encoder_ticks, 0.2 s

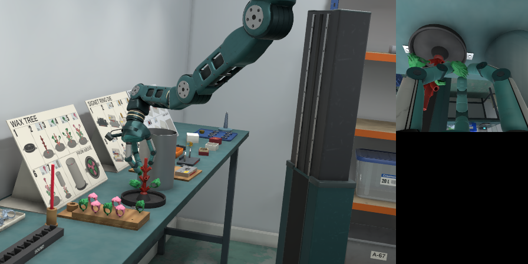R joints 60 44 42 29 -102 85, 333 -388 101, -26 7 -96, -73 -67 15, 23, tips 0 -25 152, 17 10 152, -12 7 152. Torso joints 826. Base. Camera 567 1388 570, -22 -96 -19, -97 21 8
2730,2548,2521,2380,882,3013,23,0,-25,152,17,10,152,-12,7,152,826,0,0,2048

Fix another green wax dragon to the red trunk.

2730,2540,2526,2378,884,3039,8,0,-24,152,13,9,152,-8,6,151,826,0,0,2048
